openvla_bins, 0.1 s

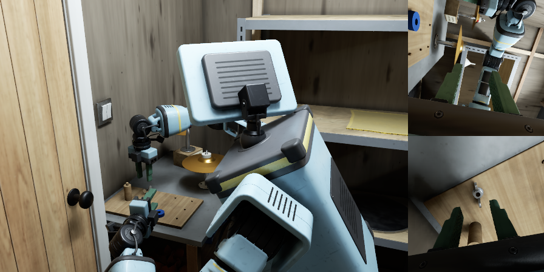R -230 157 1497, 2 94 35, 81 19 -55, 40. L -158 195 1194, 22 -40 89, -4 -91 -40, 40. Base. Camera 726, -2 -94 -33

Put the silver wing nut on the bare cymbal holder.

129 132 130 127 130 130 93 128 128 128 128 128 128 94 128 128 128
